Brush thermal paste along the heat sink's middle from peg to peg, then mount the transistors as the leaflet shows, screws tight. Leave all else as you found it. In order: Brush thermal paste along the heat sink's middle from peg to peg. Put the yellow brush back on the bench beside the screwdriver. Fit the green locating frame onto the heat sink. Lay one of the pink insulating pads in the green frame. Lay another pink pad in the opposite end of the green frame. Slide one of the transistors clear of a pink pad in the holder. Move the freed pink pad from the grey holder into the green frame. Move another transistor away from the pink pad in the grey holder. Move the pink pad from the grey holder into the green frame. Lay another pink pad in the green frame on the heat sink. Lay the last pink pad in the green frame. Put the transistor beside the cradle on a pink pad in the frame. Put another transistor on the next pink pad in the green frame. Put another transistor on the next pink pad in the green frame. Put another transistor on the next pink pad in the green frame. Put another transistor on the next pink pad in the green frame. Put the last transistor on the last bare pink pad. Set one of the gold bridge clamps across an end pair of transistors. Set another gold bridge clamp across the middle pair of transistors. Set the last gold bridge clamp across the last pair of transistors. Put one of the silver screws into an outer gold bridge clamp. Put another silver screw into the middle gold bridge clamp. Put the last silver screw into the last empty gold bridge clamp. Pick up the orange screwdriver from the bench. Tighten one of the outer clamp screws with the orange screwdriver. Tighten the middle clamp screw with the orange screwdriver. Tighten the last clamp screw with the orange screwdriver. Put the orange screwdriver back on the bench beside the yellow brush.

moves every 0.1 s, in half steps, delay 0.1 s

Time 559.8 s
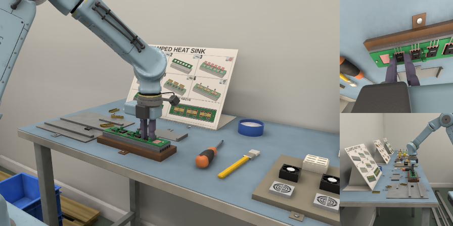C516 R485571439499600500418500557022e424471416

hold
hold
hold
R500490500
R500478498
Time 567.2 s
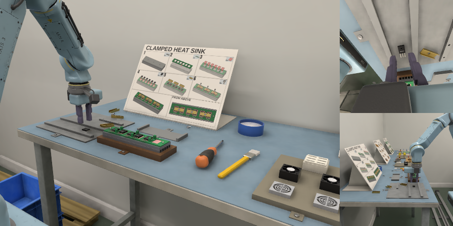C516 R428571476500600500557500582024e416468413

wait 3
R500504500500500500496
R502508500
R502510502
R500510502
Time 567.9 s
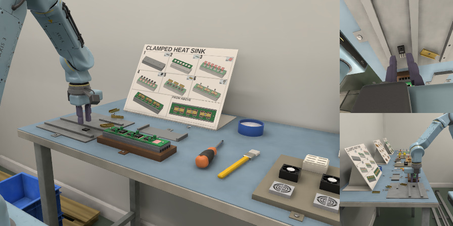C516 R429572476500600500557500582020e417469414

R500512502
R502512500
R502512500
R500512502
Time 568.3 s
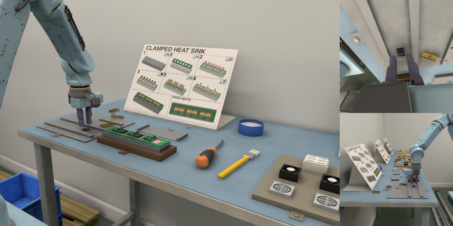C516 R429575476500600500557500582020e418470416

R500512502
R502510500
R502510500
R500510500
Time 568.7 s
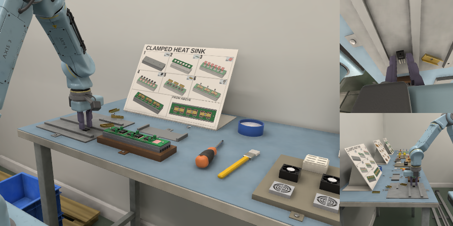C516 R429577476500600500557500582020e419471417

R500508500
R500504500
hold
hold
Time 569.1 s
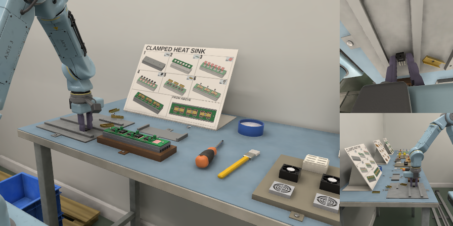C516 R429579476500600500557500582020e420471418

R500500500500500500492
hold
hold
hold
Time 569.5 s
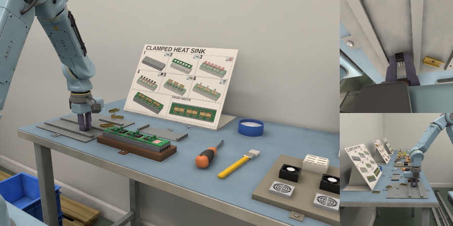C516 R429579476500600500557500582015e420471418

hold
R500500500500500500495
hold
hold
R500486500
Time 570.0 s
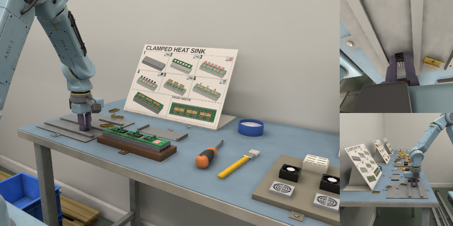C516 R429579476500600500557500582015e420471418

R500468500
R504444496500502500500
R512428492500508502500
R530428481500524502500
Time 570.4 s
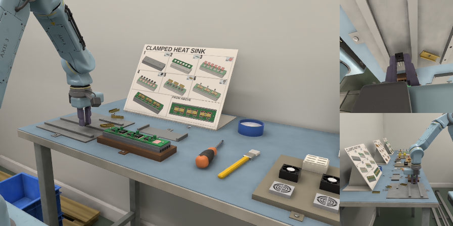C516 R430570476500600500558500581015e416468411

R551444467500540500500
R575468451500556500500
R593486440500568500500
R601498436498574500500
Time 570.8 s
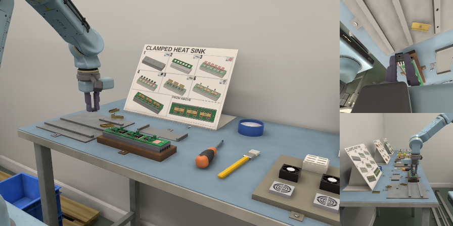C516 R443559467500600501582500557015e413465403

R601500436498576500500
R601500436500576500500
R603500434500576500500
R601500434498576500500
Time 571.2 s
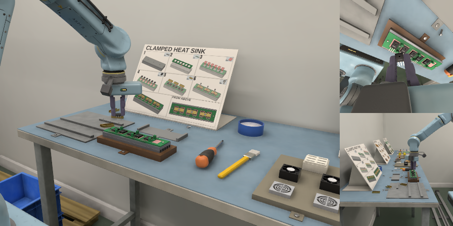C516 R465559453500600501600500502015e418466401

R597502438498574500500
R583506447498562498500
R567514459500548500500
R542528473500532500500
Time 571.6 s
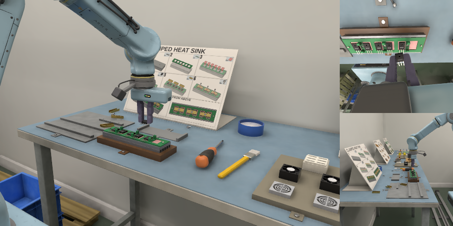C516 R484560440500600499588500453015e426468401

R520536486500516500500
R506532496
R502520500
R500510500
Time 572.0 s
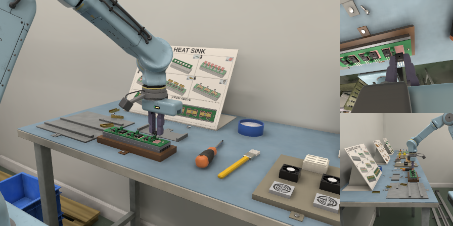C516 R488567437499600500582500443015e430470403

hold
hold
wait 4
R500502502
R500504502498500498500
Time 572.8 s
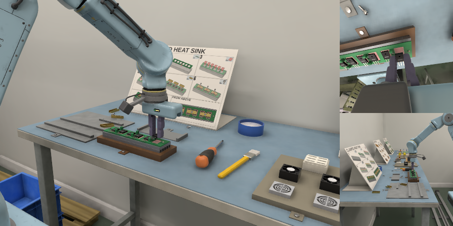C516 R488568437499600500583500444015e430470403

R500506502
R500508500
R500510500
R500508500
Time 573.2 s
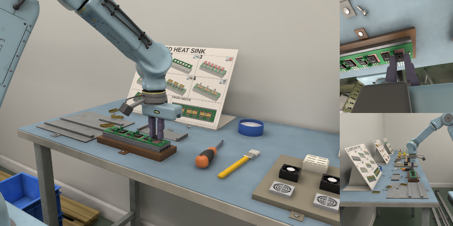C516 R488569437500600499583499444015e431470404

R500508500
R500510500
R500508500
R500504500
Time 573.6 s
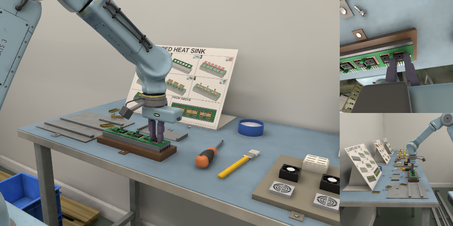C516 R488571437500600499583499444015e432471404

hold
hold
R500502500500500500510
R500502500500500500503
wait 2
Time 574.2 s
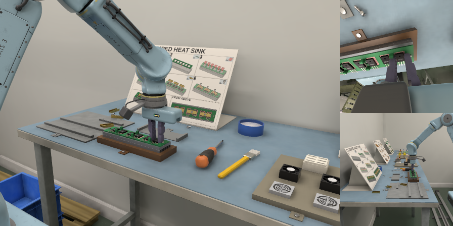C516 R488571437500600499583499444018e432471404

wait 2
R500490500
R500478500
R498466502500498500500
R492464508500494500536
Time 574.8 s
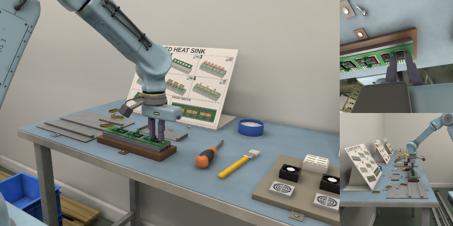C516 R488568437500600499583499444018e430470403

R476478524500486500500
R459494539500478500500
R443504555500468500500
R429506567500460502500
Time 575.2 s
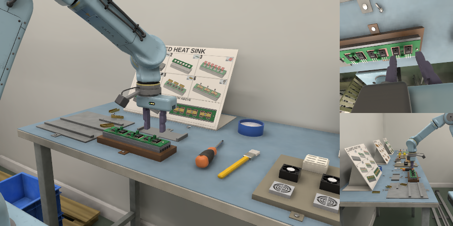C516 R482564444500600499589499455052e425468404

R421508577500456502500
R421506579500454502500
R421506577500454502500
R419506577502456502500
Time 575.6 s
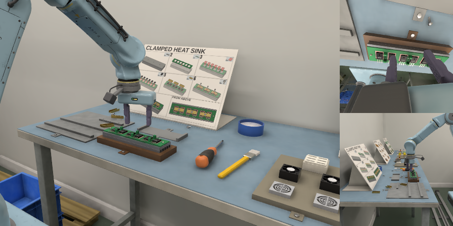C516 R465566461499600499599501487054e422469409

R419506577502456502500
R421506577500456502500
R429506569500460502500
R439506557500466502500
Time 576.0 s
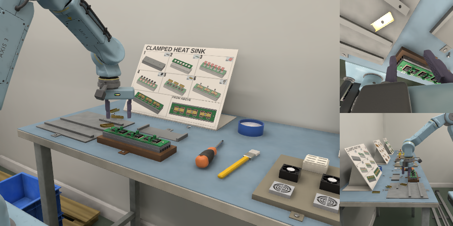C516 R448567477498600499598502521054e421471417

R459506539500476500500
R474506526500484500500
R488506512
R498510504
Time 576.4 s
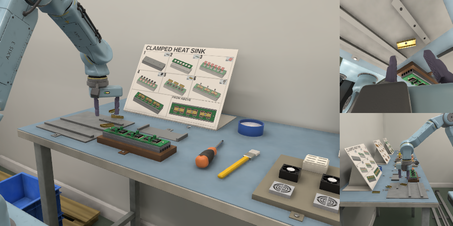C516 R439568485498600499593502537054e421472421

R500508500
R500504500
hold
hold
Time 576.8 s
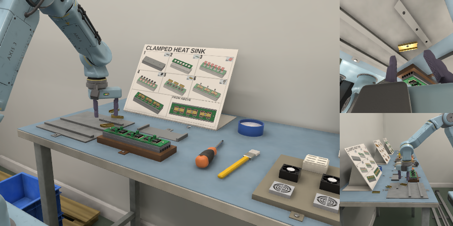C516 R439570486498600499593502536054e421473421

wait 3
R500488498
R500476498
R500468500500504500500
R500468502500510502470
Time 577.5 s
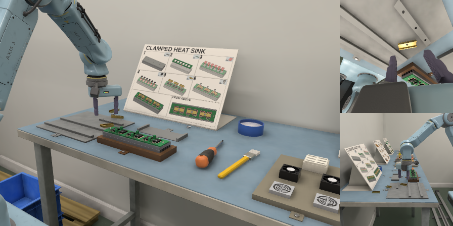C516 R439566485498600499593502536054e420472419

R504480504502526502500
R508498506504544502500
R510510508506564502500
R512512508508578502500
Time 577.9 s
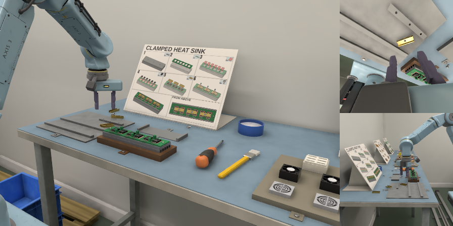C516 R441563486497600501599503511029e419471419

R514512510508584502500
R516512512508586500500
R516514512508588498500
R516512510508588498500
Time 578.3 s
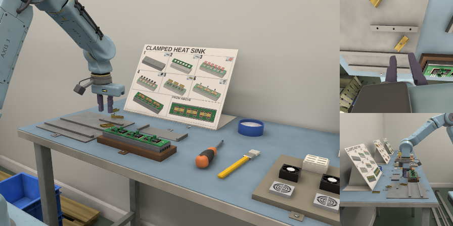C516 R444566489500600509586504450024e416471421

R516512508508580496500
R514510506506568496500
R510508504504552498500
R506508502502532498500
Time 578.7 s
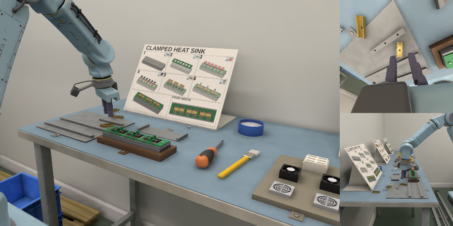C516 R447569490508599511546506412024e412472424

R502510502502514498500
R500508500500504500500
R502506498
R502504500500500500500
